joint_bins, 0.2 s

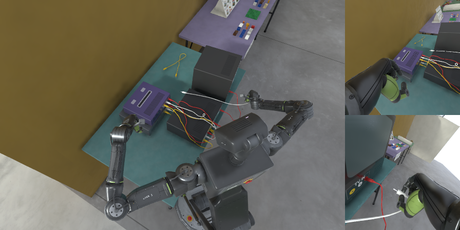R joints 85 74 -124 99 12 -50 129, 498 -499 94, 34 -2 -94, 62 -74 24, 1, tips 19 35 106, 19 56 108, 7 45 63, -10 42 56, -22 42 51. L joints 76 95 -48 118 107 -71 35, 381 335 419, -1 -42 -91, -100 1 0, 11, tips 18 -29 106, 17 -65 107, 6 -43 74, -10 -40 66, -21 -39 60. Torso joints 453. Base. Camera -155 361 1391, 48 -18 -86, -36 -93 0

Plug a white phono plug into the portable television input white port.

111 104 131 100 120 140 141 0 128 128 128 128 128 128 128 128 128 128 128 128 128 128 128 128 128 128 128 128 128 128 28 128 128 128 128 128 128 128 128 128 128 128 128 128 128 128 128 128 128 128
